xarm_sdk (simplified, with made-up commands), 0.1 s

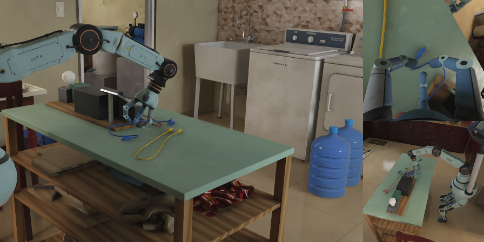R 518 -80 59, -49 18 -85, -10 96 26, 26, tips 0 -21 132, 18 11 133, -18 10 132. Base. Camera -537 -1358 565, 69 67 -28, 70 -71 3
arm.set_servo_cartesian([518.0, -80.4, 59.3, 162.8, -26.9, -165.9])
arm.set_gripper_position(156)
arm.move_thumb(0.0, -20.9, 132.3)
arm.move_index(18.3, 10.7, 133.0)
arm.move_middle(-18.1, 10.4, 132.5)
base.move(0.0, 0.0, 0.0)

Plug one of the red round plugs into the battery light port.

arm.set_servo_cartesian([516.9, -83.4, 59.3, 162.1, -26.1, -169.1])
arm.set_gripper_position(126)
arm.move_thumb(0.0, -19.0, 131.3)
arm.move_index(14.8, 8.2, 130.5)
arm.move_middle(-14.6, 8.4, 131.0)
